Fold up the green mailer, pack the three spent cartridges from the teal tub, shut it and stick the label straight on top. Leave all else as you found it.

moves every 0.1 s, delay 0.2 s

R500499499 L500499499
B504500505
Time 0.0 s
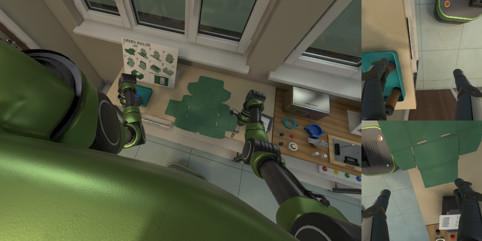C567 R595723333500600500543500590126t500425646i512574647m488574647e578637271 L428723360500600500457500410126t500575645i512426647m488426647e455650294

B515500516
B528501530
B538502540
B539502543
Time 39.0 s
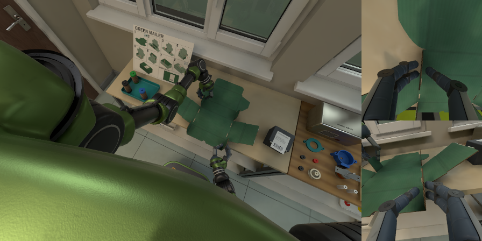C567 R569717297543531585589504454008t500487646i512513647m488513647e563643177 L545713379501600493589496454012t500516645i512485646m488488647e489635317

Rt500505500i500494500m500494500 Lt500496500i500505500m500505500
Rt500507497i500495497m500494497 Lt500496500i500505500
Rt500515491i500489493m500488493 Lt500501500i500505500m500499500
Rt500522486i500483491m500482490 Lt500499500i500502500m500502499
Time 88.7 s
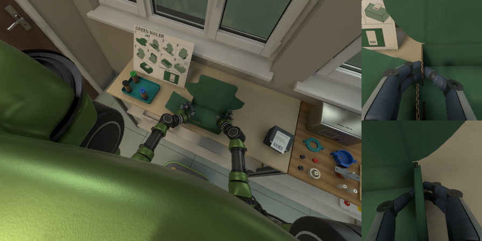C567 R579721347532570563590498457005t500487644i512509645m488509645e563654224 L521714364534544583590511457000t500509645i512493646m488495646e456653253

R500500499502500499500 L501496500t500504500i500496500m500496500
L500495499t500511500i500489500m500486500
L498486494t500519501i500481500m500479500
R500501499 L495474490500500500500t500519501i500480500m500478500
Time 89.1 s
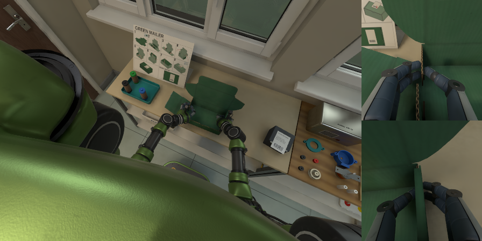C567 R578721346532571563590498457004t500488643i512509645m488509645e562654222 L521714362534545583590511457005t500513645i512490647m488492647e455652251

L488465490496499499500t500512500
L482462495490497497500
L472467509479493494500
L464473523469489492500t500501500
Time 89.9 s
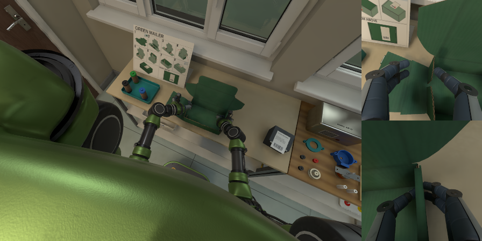C567 R578721346532571563590498457004t500488643i512509645m488509645e562654222 L508698367530568567594489468050t500534645i512467647m488467647e460653253

L465494521456482488500
L467501517456483486500
L469508512457483484500
L470513509458483482500
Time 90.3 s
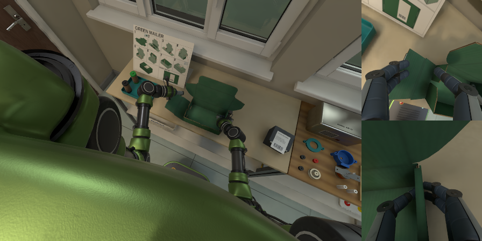C567 R578721346532571563590498457004t500488643i512509645m488509645e562654222 L497695374530587538595470493050t500534645i512467647m488467647e462654267

L471517505459482482500
L472519502459482482500
L474521500458483483500
L476521498460484484500
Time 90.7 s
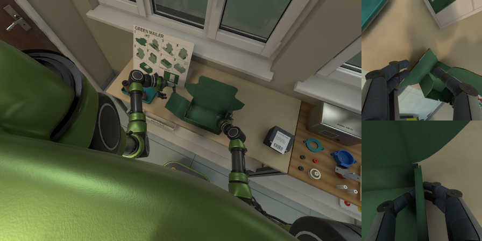C567 R578721345532571563590498457004t500488643i512509645m488509645e562654222 L487700376546589498584457533050t500534645i512467647m488467647e459652288

L482515498470488489500
L490509498483493494500
hold
hold
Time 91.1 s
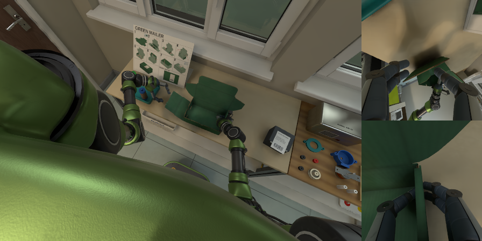C567 R578721345532571563590498457004t500488643i512509645m488509645e562654222 L480705376562574474570463561050t500534645i512467647m488467647e454649298

hold
hold
L500510498
L499520497500499500500
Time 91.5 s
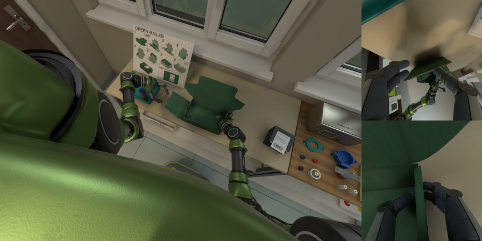C567 R578721345532571563590498457004t500488643i512509645m488509645e562654222 L479706375564572472568465565050t500534645i512467647m488467647e453648300

L499529496
L500529495
L511517492
L523501488502500501500
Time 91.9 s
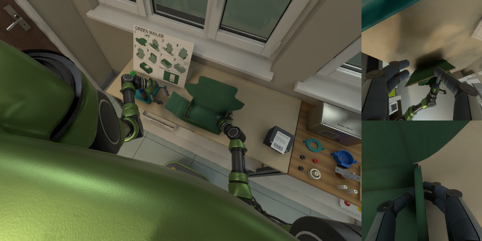C567 R578721345532571563590498457004t500488643i512509645m488509645e562654222 L479711375564571472568465565050t500534645i512467647m488467647e453648301

L532482485507501501500
L536469485514503501500
L538463485523506501500
L540463484531508501500
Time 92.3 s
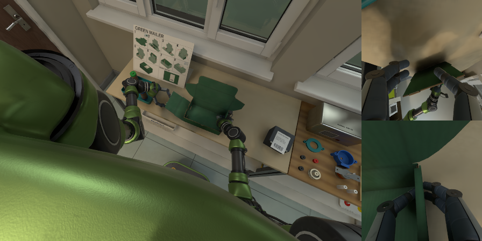C567 R578721345532571563590498457004t500488643i512509645m488509645e562654222 L484714372564572473568464564050t500534645i512467647m488467647e455649297

L542468485538510501500
L543475485543511501500
L544484486544511500500
L545493487544511500500
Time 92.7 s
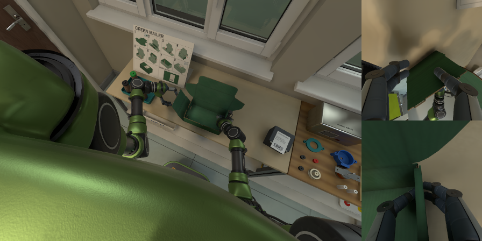C567 R578721345532571563590498457004t500488643i512509645m488509645e562654222 L496703368561579491573449546050t500534645i512467647m488467647e461653280

L545501489541510497500
L542506491536509494500
L530506494525506494500
hold
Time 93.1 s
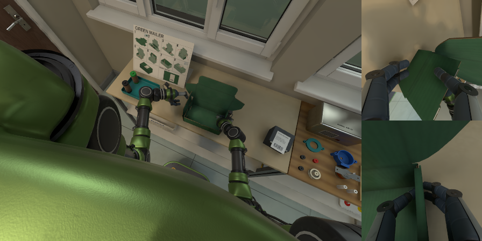C567 R578721346532571563590498457004t500488643i512509645m488509645e562654222 L513700365562574525576435503050t500534645i512467647m488467647e462654265

hold
Lt500503501
hold
Lt500504501
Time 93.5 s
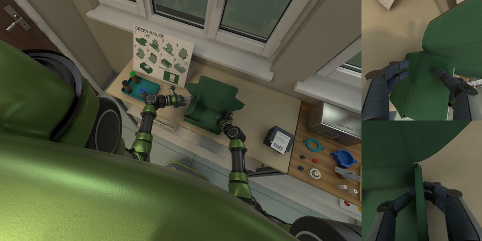C567 R578721346532571563590498457004t500488643i512509645m488509645e562654222 L518701364566567535573433490048t500532645i512467647m488467647e462654264

hold
L502501499501500500500
L507507499508503500500
Rt500515493m500486493 L513513500516506500500t500504500
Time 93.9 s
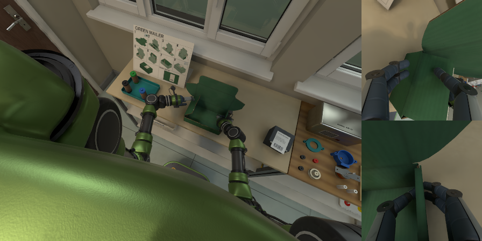C567 R578721346532571563590498457004t500488643i512509645m488509645e562654222 L518701364566566535573432489049t500533646i512467647m488467647e462654264

L516518501520509502500
L516519502520510505500
L513517503521512512500t500501500
L511515502524514518500
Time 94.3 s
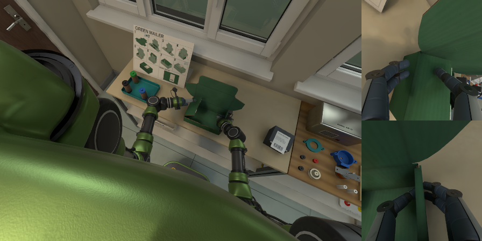C567 R578721346532571563590498457004t500488643i512509645m488509645e562654222 L522704365568561540572435477052t500536646i512467647m488467647e462654265

L508512500527515523500t500499500
L507511498526515524500
L505508497519511518500t500498500
hold
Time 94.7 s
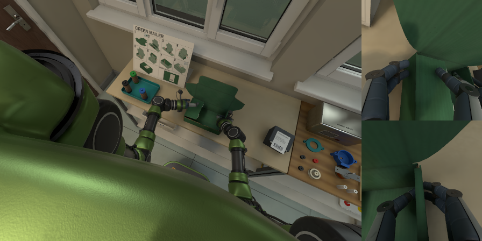C567 R578721346532571563590498457004t500488643i512509645m488509645e562654222 L525709366565561546576456452053t500537646i512467647m488467647e462654268

Lt500498500
hold
hold
L500501500501499502500i500501500m500501500
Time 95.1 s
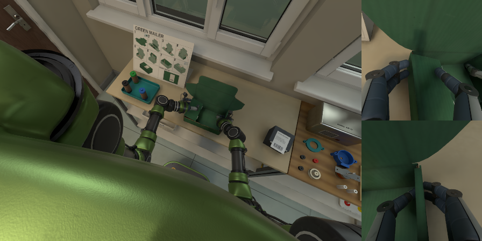C567 R578721346532571563590498457004t500488643i512509645m488509645e562654222 L526711365559563550576477439051t500535646i512467647m488467647e462654268

L503508503504490510500i500505500m500505500
L506517505507481518500
L507522506510474523500i500505500m500505500
L505521506511473523500i500501500m500501500
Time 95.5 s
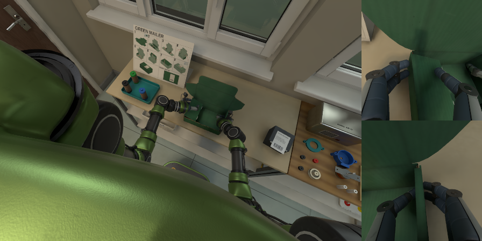C567 R578721346532571563590498457004t500488643i512509645m488509645e562654222 L526712366557564552578479441049t500535646i512468647m488468647e462654267

L502513505509479516500t500488497i500507498m500508498
L499505504506487509500t500477494i500515496m500516496
L497500502t500478494i500515496m500515496
L496498501t500482494i500517495m500518495
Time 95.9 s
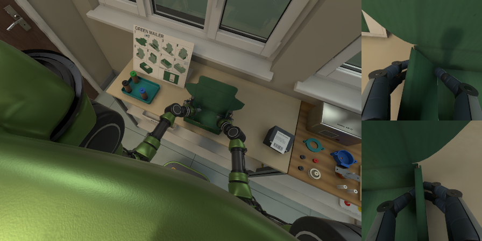C567 R578721346532571563590498457004t500488643i512509645m488509645e562654222 L527719368523568570593505464043t500533645i512473646m488473646e459654263

L497497499t500488497i500519495m500519494
L497496499t500488496i500519494m500519493
L497496498500501500500t500486496i500518494m500519494
L497497499500502499500t500484494i500518493m500519493
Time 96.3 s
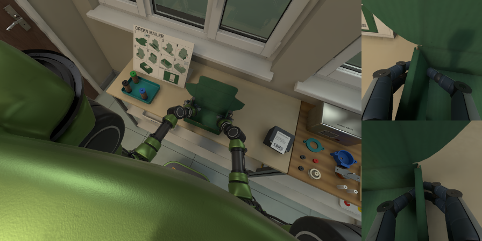C567 R578721346532571563590498457004t500488643i512509645m488509645e562654222 L526719369518567573595509469019t500518642i512482645m488482645e459654262

L496499500498507495500t500483494i500518493
L495501501496511491500t500481492i500519492m500519492
L495500502495514488500
L495499502494516487500t500479491i500519492m500519492
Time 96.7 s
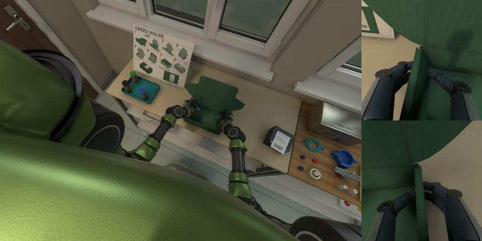C567 R578721346532571563590498457004t500488643i512509645m488509645e562654222 L525718369520567572594508466017t500518643i512484645m488484645e459654262

L495499501494516487500
L495499501494517486500
L496499501494517486500t500485493i500515494m500516494
L496499502494516487500t500484493i500515495
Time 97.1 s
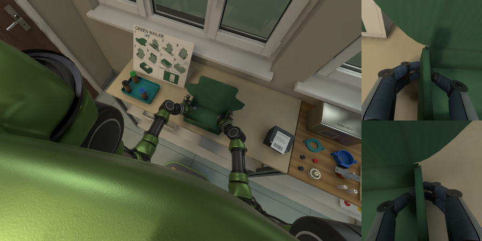C567 R578721345532571563590498457004t500488643i512509645m488509645e562654222 L524719369540567563587493452004t500511641i512490643m488490643e461654265

L497498501496512490500t500488495i500510497m500510497
Lt500487494
L500498499501499501500t500483492i500511496m500512496
R500501499 L501499497504491507500t500481490i500514494m500514494
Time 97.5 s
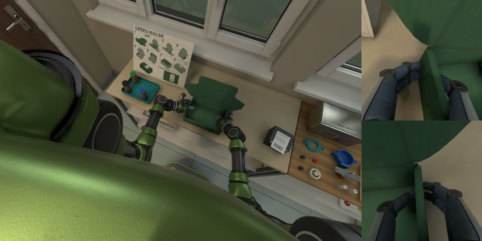C567 R578721345532571563590498457004t500488643i512509645m488509645e562654222 L523719370559564550576478439005t500514643i512491643m488491643e463654274

L502499497506486512500
L503498496507483514500t500479490i500515494m500516493
L503499497507482514500t500480490
L503499497507483514500
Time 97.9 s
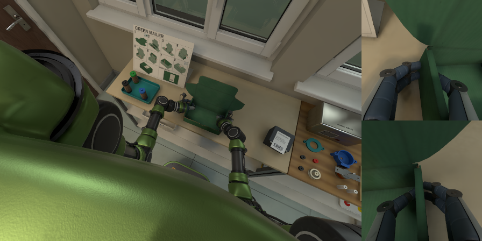C567 R578721345532571563590498457004t500488643i512509645m488509645e562654222 L523719370552565555581484443005t500513643i512491643m488491644e463654270

L502500498505488509500i500517492m500517492
L501499498503493505500t500484493i500515493m500515493
L500499499t500490496i500511495m500512495
hold
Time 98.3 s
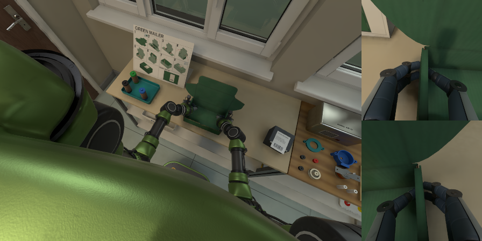C567 R578721346532571563590498457004t500488643i512509645m488509645e562654222 L524719370530567568591501459004t500511642i512490645m488491645e460654263

hold
hold
L502505499t500494498i500508497m500509496
L503510499500499500500t500496499i500506497m500506497
L503514499t500499500i500505498m500505498
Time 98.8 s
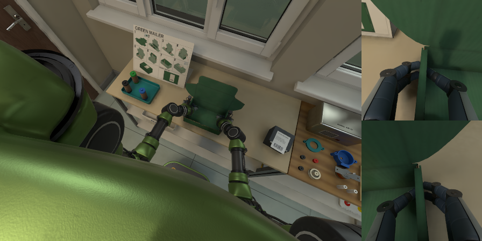C567 R578721346532571563590498457004t500488643i512509645m488509645e562654222 L524719369527567569592502461004t500512642i512490645m488491645e460654262

L502518499
Lt500496499i500504499m500504499
hold
L501512499t500497499i500503499
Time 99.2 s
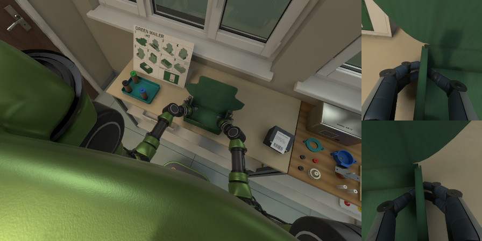C567 R578721346532571563590498457004t500488643i512509645m488509645e562654223 L524720370527567569593502462006t500512643i512490645m488490645e460654264

Lm500504499
Lt500498499i500503499
Li500504499
Rt500508497i500493497m500493497 L501510500504500498500t500499500i500502500m500502500
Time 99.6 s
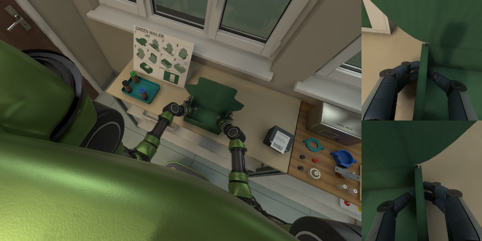C567 R578721346532571563590498457004t500488643i512509645m488509645e562654223 L524721370526570567593502462006t500512643i512489645m488489646e461654265

Rt500501500i500499500m500499500 Lt500499500i500501500m500500499
R500500500t500499500i500501500m500501500 Lt500501500i500499500m500499500
Rt500497500i500503500m500503500 Lt500503500i500497500m500497500
Rt500497500i500504500m500504500 Lt500504500i500496500m500496500
Rt500493500i500509500m500509500 Lt500509501i500490500m500490500
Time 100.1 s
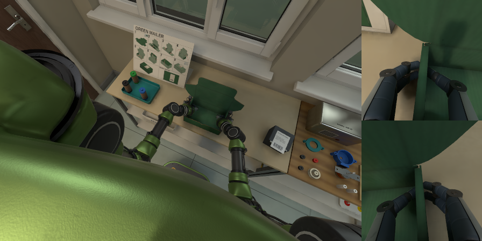C567 R578721346532571563590498457007t500486644i512510646m488510646e562654223 L524721370525570567593502462008t500513643i512489646m488488646e461654266

Rt500492501i500509501m500509501 L502509500t500518502i500482501m500482501
Rt500495501m500507501 Lt500520502i500479501m500480501
Ri500504501m500504501
Lm500492500
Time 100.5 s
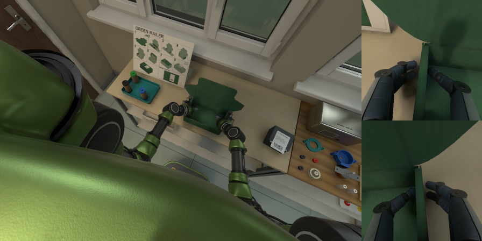C567 R578721346532571563590498457021t500480644i512518646m488517646e562654223 L524721370525571566593502462027t500523644i512479646m488478646e461654266

Lt500503500m500496500
Rt500499501i500501500m500501500
L501509500t500501500
R500501500
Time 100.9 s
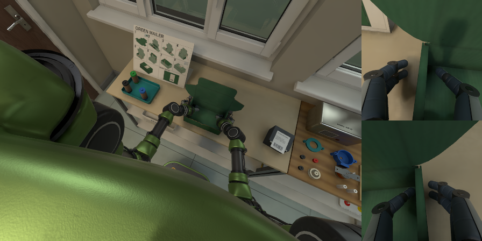C567 R578721346532571563590498457028t500477646i512522647m488521647e562654223 L524721370526571566593502462057t500537645i512464647m488463647e461654265

R499491498 L500499498
R498474496 L499481495
R497456493 L497462492
R496445490 L495444489505501499500
R503442485500492496500 L485438487507507508500
R516445480499480489500 L471440487510516521500
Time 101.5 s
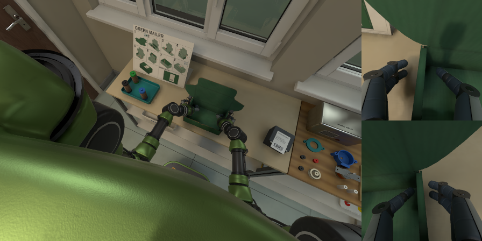C567 R577715344532570563590498457028t500476646i512522647m488522647e561654218 L524717368526569567593502462057t500538645i512464647m488463647e459654261

R530452479499467484500 L458452491512524534500
R538460481500460481500 L450467496513528543500
R541466486501457480500 L445482500513530548500
R541470493502455481500 L443491502512531550500
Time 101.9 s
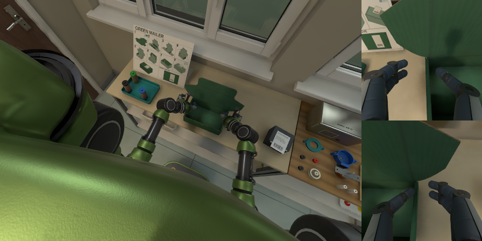C567 R583696339525568569597487478028t500476646i512522647m488522647e560654215 L515697365524567571581526448057t500538645i512464647m488463647e457653254

R540471499501455481500 L443496503510531551500
R540472504501454482500 L443497504508530552500
R533476505501462485500 L443498504507530552500
R522485503500475491500 L443498504505530553500
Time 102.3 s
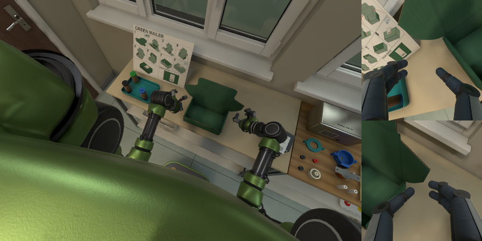C567 R593687336506563577593468519028t500477646i512522647m488522647e563654222 L499693365514566573541564435057t500538645i512464647m488463647e457653254

R510493501 L443498503504530553500
L443497503502529553500
L443496503501529554500
L444496504499528554500
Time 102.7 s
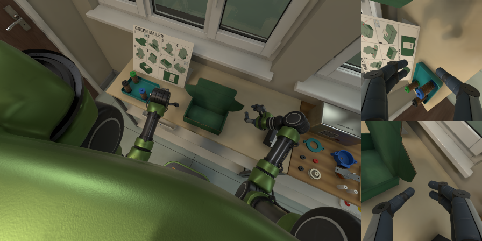C567 R601681337488563576577457548028t500477646i512522647m488522647e571653234 L481693366501565576478574437057t500538645i512464647m488463647e457653253

L446497505497528555500
L447500506496527555500
L453509511496523548500
L462523518497517536500
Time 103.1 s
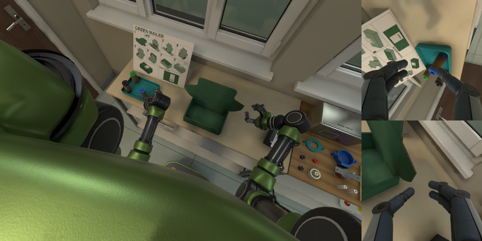C567 R601681338488564576576457548028t500477646i512522647m488522647e572653235 L463692368489562577424544453057t500538645i512464647m488463647e457652251

L475529519498510522500
L487522514499505511500
L495512507
hold
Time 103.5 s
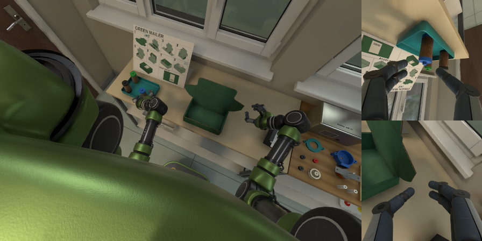C567 R601681338488564576576457548028t500477646i512522647m488522647e572653235 L450696372479558579404504471057t500538645i512464647m488463647e458653251

hold
hold
hold
hold
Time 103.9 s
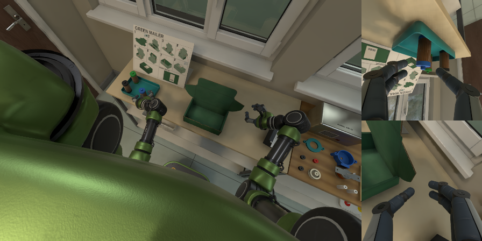C567 R601681338488564576576457548028t500477646i512522647m488522647e572653234 L448699374478557579404500473057t500538645i512464647m488463647e458653252

hold
L499500499
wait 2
L495513507
L491526514
L489531522
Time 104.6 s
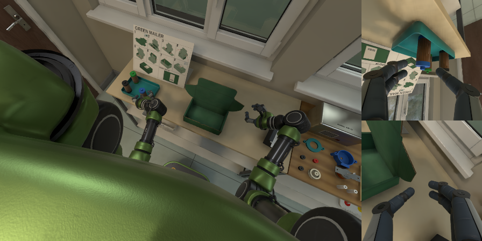C567 R601681338488564576576457548028t500477646i512522647m488522647e572653235 L448700374478557579404500473057t500538645i512464647m488463647e458653252

L490527523
L493517517
hold
hold
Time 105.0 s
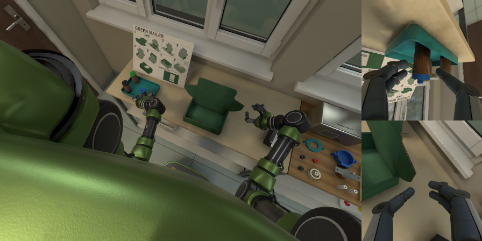C567 R601681338488564576576457548028t500477646i512522647m488522647e572653234 L445709381478557579404500473057t500538645i512464647m488463647e460654258

L500499500
hold
hold
hold
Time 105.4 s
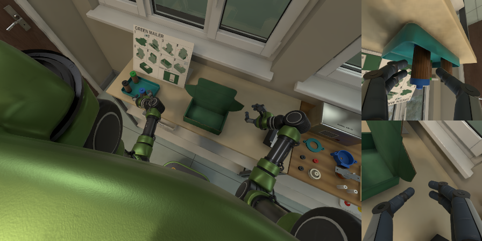C567 R601681338488564576576457548028t500477646i512522647m488522647e572653235 L444710382478557579404500473057t500538645i512464647m488463647e461654261

Lt500496500i500504500m500504500
Lt500488500i500512500m500512500
Lt500488500i500512500m500512500
Lt500488500i500512500m500512500
Lt500497499i500502499m500502499
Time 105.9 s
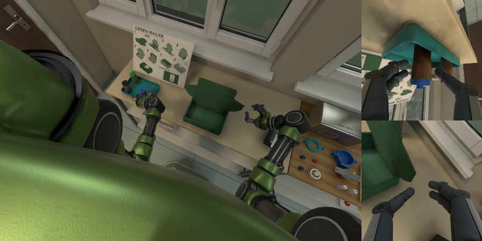C567 R601681338488564576576457548028t500477646i512522647m488522647e572653234 L445710382478558579404500473049t500534646i512467647m488467647e461654261

Lt500495498i500503499m500505498
L500496499t500493497i500504498m500508497
L500479499i500504499m500508498
L501459498501500499500t500493498i500504499m500509498
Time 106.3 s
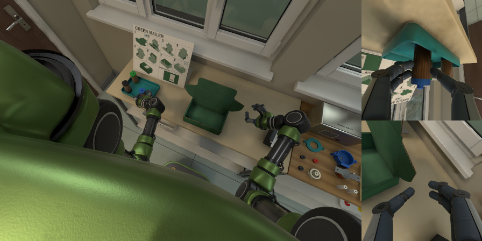C567 R601681338488564576576457548028t500477646i512522647m488522647e572653234 L445710382478558579404500473034t500526645i512476646m488473647e461654261

L505446495503498494500
L513446490505496487500
L527461482510491474500
L541479474514486462500
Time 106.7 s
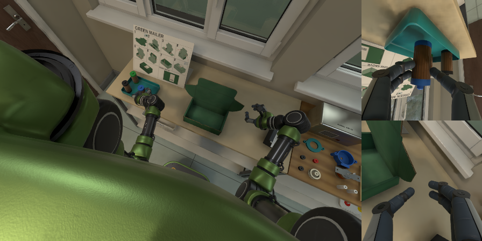C567 R601681337488564576576457548028t500477646i512522647m488522647e572653234 L445700382478557579404502473031t500524644i512479645m488474646e460654258

L551495468515481454500
L557502466514478450500
L562505466512475449500
L565505466509474449500
